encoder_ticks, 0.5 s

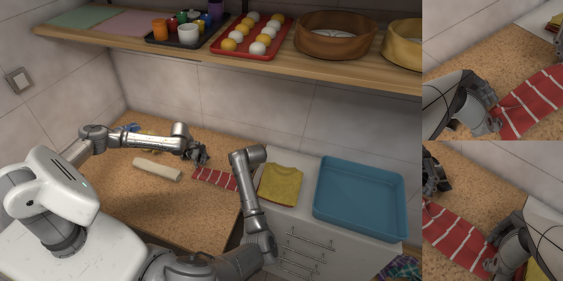R joints 37 20 -24 89 35 -91 34, 682 -156 844, -33 16 -93, 94 11 -32, 33, tips 14 26 135, 25 75 136, 7 75 135, -11 43 71. L joints 66 37 -78 89 61 -59 70, 690 64 844, -33 -16 -93, -94 10 32, 33, tips 15 -26 134, 26 -75 135, 7 -75 135, -11 -44 71. Torso joints 747. Base. Camera -28 -374 1806, 64 33 -69, 41 -91 -5
2470,2279,1778,3057,2443,1018,2433,33,14,26,135,25,75,136,7,75,135,-11,43,71,2795,2473,1159,3059,2738,1372,2842,33,15,-26,134,26,-75,135,7,-75,135,-11,-44,71,747,0,0,2048

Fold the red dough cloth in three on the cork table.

2482,2279,1779,3041,2443,1027,2427,32,14,26,135,25,74,136,7,75,135,-11,43,71,2799,2470,1162,3046,2739,1377,2833,33,15,-26,134,26,-75,135,7,-75,135,-11,-44,71,747,0,0,2048
